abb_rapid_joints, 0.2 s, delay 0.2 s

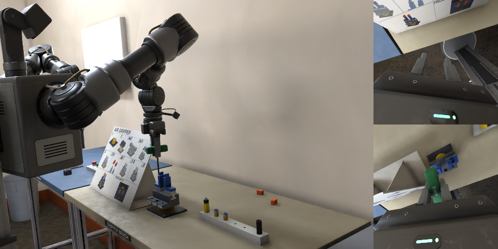R joints 122 18 -124 118 -56 16 -148, 460 -150 210, 0 0 -100, -44 -90 0, 21. L joints 120 27 -110 139 -66 13 155, 370 183 227, 0 0 -100, -71 -70 0, 44. Torso joints 765. Base. Camera -523 -1140 500, 76 64 -14, 64 -77 -7
T_ROB_R: MoveAbsJ [121.7,17.7,-124.1,118.0,-55.7,16.3,-147.7], vmax, fine, tool0;
T_ROB_R: g_MoveTo 21.4;
T_ROB_L: MoveAbsJ [119.7,27.1,-109.9,139.3,-66.4,13.1,155.0], vmax, fine, tool0;
T_ROB_L: g_MoveTo 43.6;
Set_torso [765.0];
Set_base [0.0,0.0,0.0];

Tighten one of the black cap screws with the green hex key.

T_ROB_R: MoveAbsJ [121.0,17.7,-124.4,117.8,-55.6,15.5,-147.9], vmax, fine, tool0;
T_ROB_R: g_MoveTo 0.0;
